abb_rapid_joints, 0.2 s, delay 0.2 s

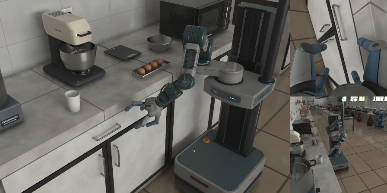R joints 64 -87 50 104 45 21 149, 559 -212 110, 24 -61 -75, -84 -52 16, 116, tips 0 -59 157, 81 0 154, 0 75 156, -58 0 158. Torso joints 519. Camera 1489 694 1024, -63 -58 -52, -68 73 0
MoveAbsJ [64.4,-87.3,49.9,103.6,44.6,20.7,148.8], vmax, fine, tool0;
g_MoveTo 115.6;
Set_thumb [0.0,-59.1,157.4];
Set_index [81.4,0.0,153.9];
Set_middle [0.0,75.4,155.8];
Set_ring [-58.2,0.0,157.6];
Set_torso [519.2];

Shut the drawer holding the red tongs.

MoveAbsJ [63.8,-88.5,40.5,104.9,42.1,28.1,147.2], vmax, fine, tool0;
g_MoveTo 99.3;
Set_thumb [0.0,-59.2,157.8];
Set_index [59.6,0.0,157.3];
Set_middle [0.0,58.9,157.5];
Set_ring [-58.7,0.0,157.6];
